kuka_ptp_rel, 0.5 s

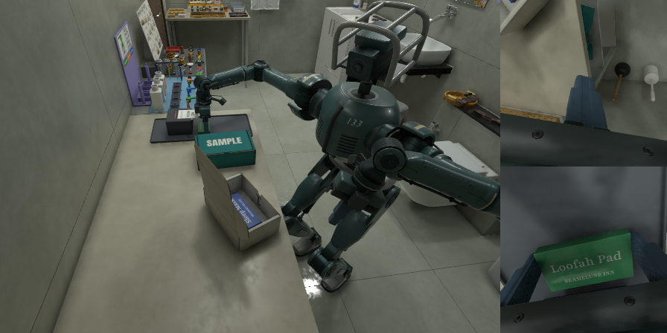R joints 109 90 -108 95 -89 90 -150, 372 -530 818, 1 1 -100, 42 91 2, 100. L joints 136 71 -109 125 -75 84 -83, 392 262 979, 34 -13 -93, -63 70 -33, 0. Torso joints 247. Base. Camera 822 517 1525, -43 -63 -65, -84 54 2

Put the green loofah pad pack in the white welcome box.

R: PTP_REL {A1 0.80, A2 1.10, A3 1.34, A4 1.65, A5 -0.07, A6 2.14, A7 0.64}
R: GRIP(96.0)
L: PTP_REL {A1 0.02, A2 0.05, A3 0.01, A4 0.04, A5 0.00, A6 0.01, A7 0.00}
L: GRIP(3.9)
